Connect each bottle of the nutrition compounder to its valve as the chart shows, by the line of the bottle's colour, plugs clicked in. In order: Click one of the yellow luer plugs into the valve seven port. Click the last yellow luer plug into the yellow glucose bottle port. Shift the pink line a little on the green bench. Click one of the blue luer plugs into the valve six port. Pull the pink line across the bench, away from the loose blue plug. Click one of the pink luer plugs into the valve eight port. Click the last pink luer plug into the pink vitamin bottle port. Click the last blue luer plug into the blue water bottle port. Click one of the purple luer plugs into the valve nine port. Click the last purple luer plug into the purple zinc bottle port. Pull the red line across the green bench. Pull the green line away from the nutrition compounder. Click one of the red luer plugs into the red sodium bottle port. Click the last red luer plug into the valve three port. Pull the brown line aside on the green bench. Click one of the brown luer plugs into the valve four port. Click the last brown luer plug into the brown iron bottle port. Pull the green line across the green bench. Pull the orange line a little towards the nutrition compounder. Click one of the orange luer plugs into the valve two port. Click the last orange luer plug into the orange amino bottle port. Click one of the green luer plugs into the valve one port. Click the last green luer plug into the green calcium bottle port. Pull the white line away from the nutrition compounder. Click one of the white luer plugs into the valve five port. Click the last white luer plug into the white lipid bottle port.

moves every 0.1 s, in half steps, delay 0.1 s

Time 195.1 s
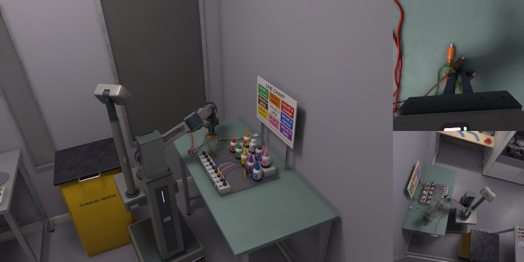C532 R501823747500600500589500546014e473744667

R500500500500500500486
hold
hold
hold
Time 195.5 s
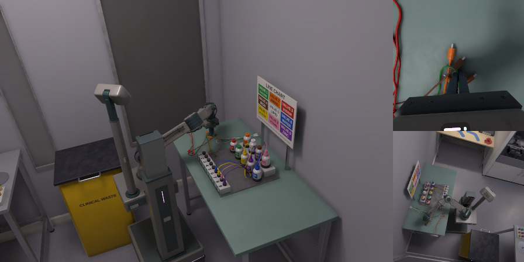C532 R501824747500600500589500546003e474745667

hold
hold
R499494504500494500500
R499486511500486500500
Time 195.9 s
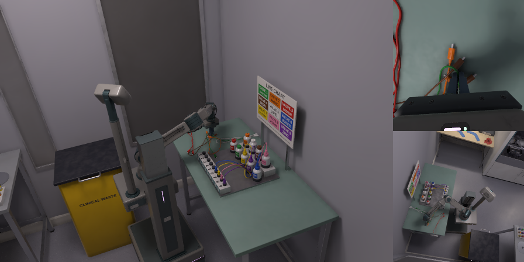C532 R501823747500600500589500546003e473745667

R502478518500476500500
R504474524500468500500
R504478530500466500500
R506486536500466500500
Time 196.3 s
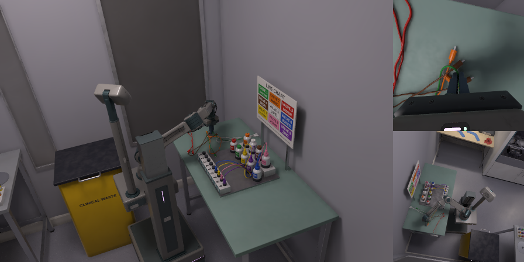C532 R502820750500600500581500559003e474745669

R507494540500466500500
R509496539500466500500
R509496539501466497500
R511498539501466497500
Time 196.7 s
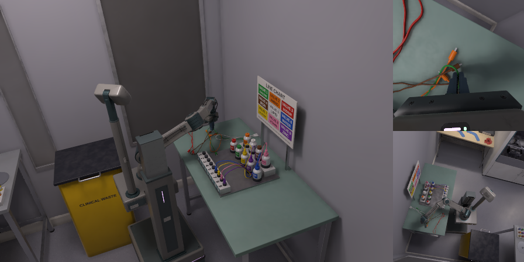C532 R503818758499600500564501577003e475749676

R513500540500466500500
R515504539500466500500
R517504538500466500500
R518504534500468500500
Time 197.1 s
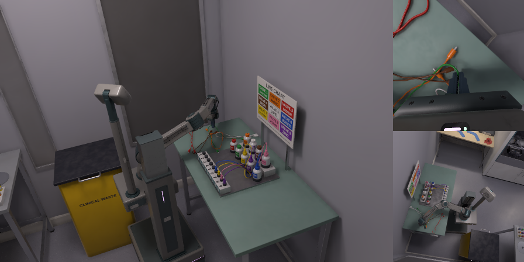C532 R507818767500600500541500591003e475756687

R517504530502472499500
R515504525501478497500
R509502514499488498500
R502500506500496500500
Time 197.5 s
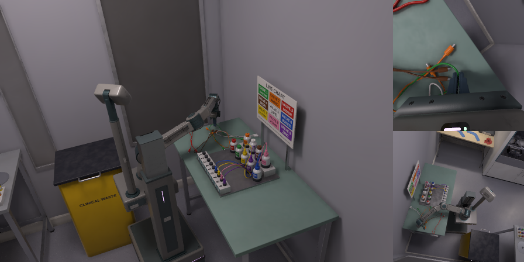C532 R510818772500600500524500597003e474759692

hold
hold
hold
hold
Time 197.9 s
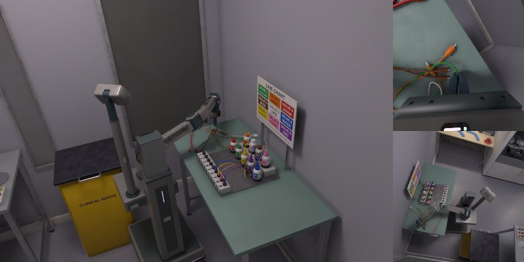C532 R510818773500600500523500597003e474759693

R502512506
R506526511
R507536515
R506534513
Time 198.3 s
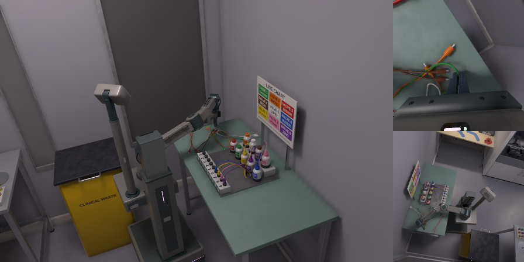C532 R510821774500600500523500597003e474761694

R503522508
hold
hold
hold
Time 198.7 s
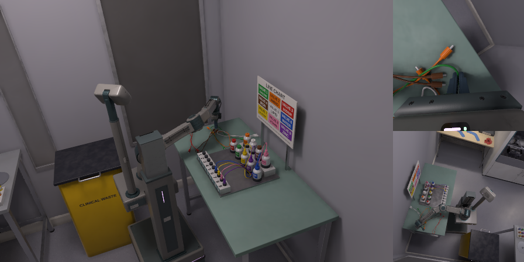C532 R511826776500600500523500597003e475764696

hold
hold
hold
R500500500500500500525
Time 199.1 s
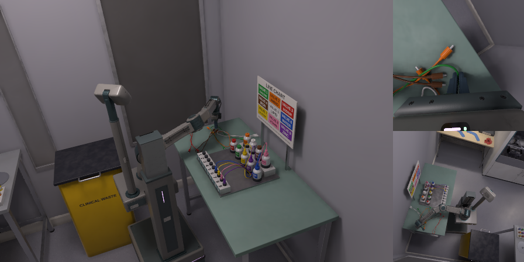C532 R511826776500600500523500597003e475764696

hold
hold
hold
R500494500
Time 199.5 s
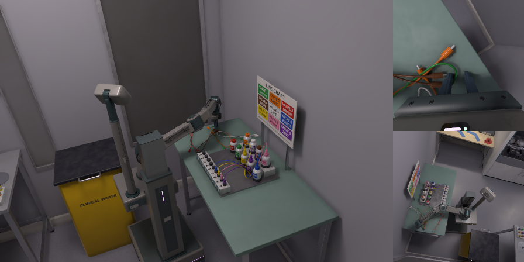C532 R511826776500600500523500597028e475764696

R500480500
R500460500
R500440500
R496444487495504497497
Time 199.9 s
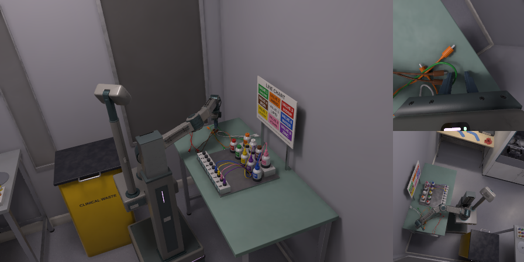C532 R511822775500600500523500597028e474762696

R490466465490514495500
R483492444485524492500
R476504434482528489500
R465506434480528486500
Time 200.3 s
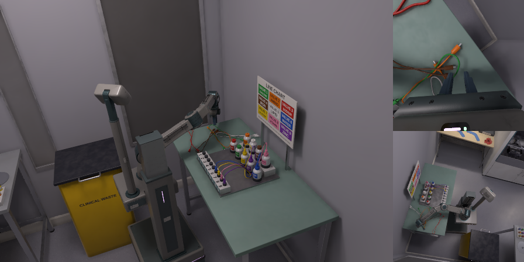C532 R510814769503600494532505595025e473756693

R459504436482528483500
R456498439482528483500
R454492439481528481500
R450486441483526480500
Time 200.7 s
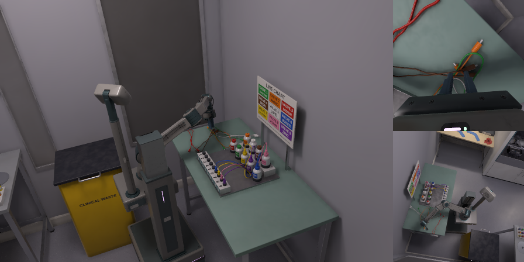C532 R502815756512597479551512585025e471746685

R449482437483526480500e466442482
R448478435483526480500
R448476435484526478500
R448476433484526478500
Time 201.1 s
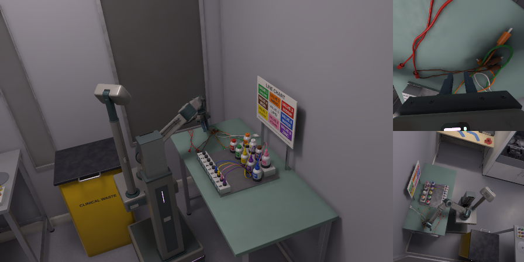C532 R491812743520591465568513572025e464735681

R449476431484526478500
R450476428485526480500
R452478426487526479500
R452482421487528479500
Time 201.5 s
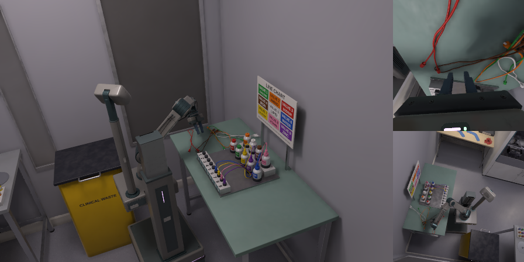C532 R480807729527583451582508557025e456724678

R453486419485530480500
R460498425485528486500
R471512440487526492500
R483526462490520495500
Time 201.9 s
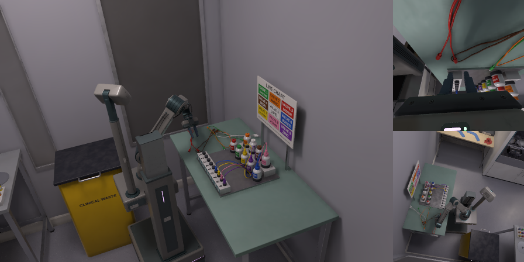C532 R471804713527574438592500540025e448717674

R492534482
R496532495
R500524500
R501514502
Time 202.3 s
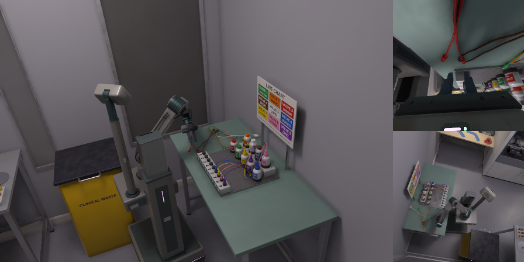C532 R469811708523570433595500531025e451719675

hold
hold
hold
R506510494500494500496
R513520489500488500500e501500496
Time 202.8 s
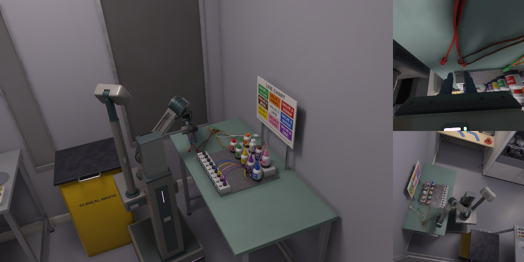C532 R469812708523570433595500532025e452720676

R516524486501484502500
R514522487500482500500
R516522486500482500500
R514522487500482500500
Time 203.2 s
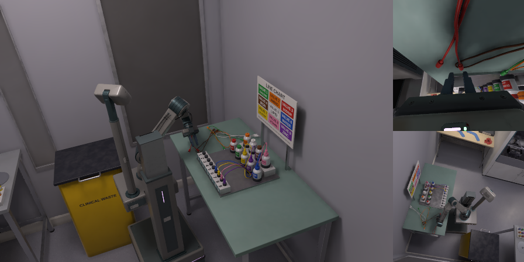C532 R472817705529571435591500541021e453721675

R513518489500486500500
R509516490500490500500
R506514494
R503514495
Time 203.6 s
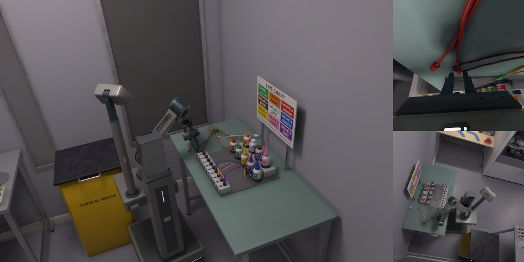C532 R474821703536570439587500550021e454722673

R501510497
R500506500
hold
hold
